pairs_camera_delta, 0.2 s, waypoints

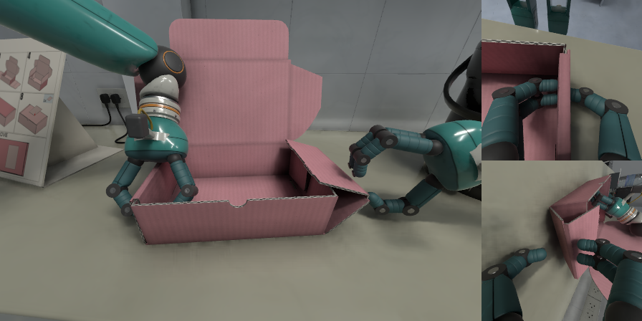R 175 37 275, -82 38 44, -52 -80 -29, 42, tips 0 -30 129, 12 29 131, -12 29 131. L -126 86 262, 0 99 -16, -100 -1 -5, 4, tips 0 10 128, 12 -11 129, -12 -11 130. Base. Head 0 27. Camera 214, 0 -89 -46

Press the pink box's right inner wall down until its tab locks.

R: position x=-19 y=+1 z=-4 rotation rx=+0.0 ry=-5.3 rz=-2.8 grip=+2 thumb thumb_x=+0 thumb_y=-1 thumb_z=+0 index index_x=+0 index_y=+1 index_z=+0 middle middle_x=+0 middle_y=+1 middle_z=+0 | L: position x=+0 y=+3 z=+2 rotation rx=-0.1 ry=+0.0 rz=+0.2 grip=-4 thumb thumb_x=+0 thumb_y=-14 thumb_z=-9 index index_x=+0 index_y=+13 index_z=-6 middle middle_x=+0 middle_y=+13 middle_z=-7 | base forward=+0 left=+0 turn_left=+0.0
